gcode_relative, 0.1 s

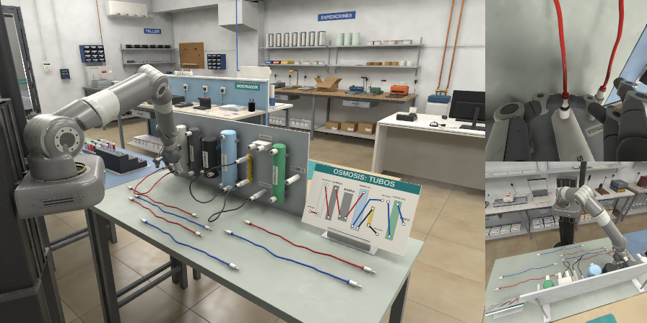R 458 649 78, 9 42 -90, -45 82 34, 6, tips 0 -17 158, 30 95 176, 0 12 160, -30 95 176. Base. Camera 232 -1011 670, 33 89 -31, 94 -35 -1

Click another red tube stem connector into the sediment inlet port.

G91 G1 X2.1 Y1.5 Z-0.1 A0.0 B0.0 C0.0 S0.0
